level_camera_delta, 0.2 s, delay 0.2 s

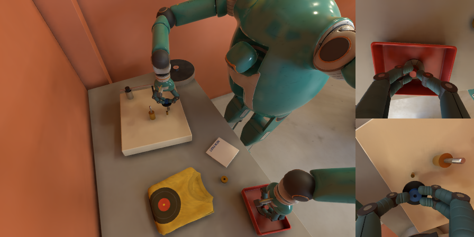R -84 602 590, 0 100 1, -99 0 17, 15, tips 0 -17 129, 12 14 131, -12 16 130. L 280 687 143, 0 100 1, -16 -1 99, 6, tips 0 11 145, 12 -11 146, -12 -12 146. Base. Camera 1447, -4 78 63, 100 5 0

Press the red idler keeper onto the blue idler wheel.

R504517503500500500485t500503499i500498499m500495498 L500500500500500500494t500495498i500504498m500505498 B500500500
